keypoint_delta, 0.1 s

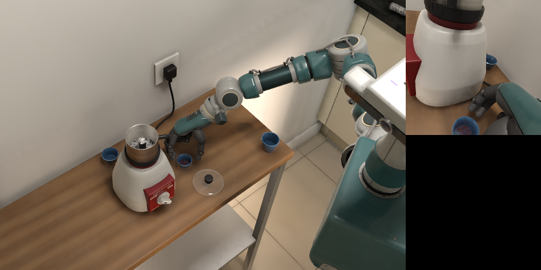R 26 1171 856, -1 93 -37, -100 1 6, 55, tips 15 12 124, 24 82 125, 7 82 125, -10 41 66, -21 39 60. Base. Camera 2074, 5 78 62, 100 -6 0

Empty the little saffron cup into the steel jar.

R500520496492500502510499501t500505500i500495500m500495500r500500500l501500499 B500500500
